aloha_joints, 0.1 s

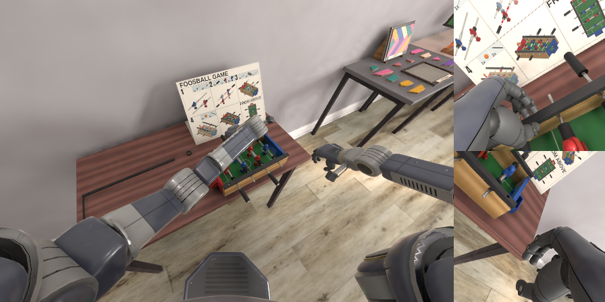R joints 76 90 -124 95 60 -19 11, 486 -393 109, 11 -25 -96, 90 44 -1, 31, tips 15 24 124, 24 70 126, 7 70 125, -10 40 66, -22 39 59. L joints -28 55 -23 35 -17 -77 78, 625 -53 85, 1 -2 -100, -85 -53 0, 9, tips 14 -35 124, 23 -58 125, 6 -60 125, -10 -40 62, -20 -38 55. Torso joints 648. Base. Head 0 53. Camera 108 -3 701, 60 0 -80, 0 -100 0
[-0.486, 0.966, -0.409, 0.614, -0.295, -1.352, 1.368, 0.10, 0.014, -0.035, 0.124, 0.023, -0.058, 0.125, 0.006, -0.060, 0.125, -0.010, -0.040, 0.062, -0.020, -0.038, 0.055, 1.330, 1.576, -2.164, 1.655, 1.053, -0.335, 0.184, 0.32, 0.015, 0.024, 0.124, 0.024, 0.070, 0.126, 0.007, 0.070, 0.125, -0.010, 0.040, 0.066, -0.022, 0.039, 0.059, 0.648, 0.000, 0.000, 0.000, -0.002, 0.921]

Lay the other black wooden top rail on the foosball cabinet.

[-0.486, 0.968, -0.408, 0.611, -0.294, -1.351, 1.367, 0.00, 0.014, -0.034, 0.124, 0.023, -0.060, 0.125, 0.006, -0.061, 0.125, -0.010, -0.040, 0.063, -0.020, -0.038, 0.055, 1.330, 1.576, -2.164, 1.655, 1.054, -0.335, 0.184, 0.32, 0.015, 0.024, 0.124, 0.024, 0.070, 0.125, 0.007, 0.070, 0.125, -0.010, 0.040, 0.066, -0.021, 0.039, 0.059, 0.648, 0.000, 0.000, 0.000, -0.003, 0.921]
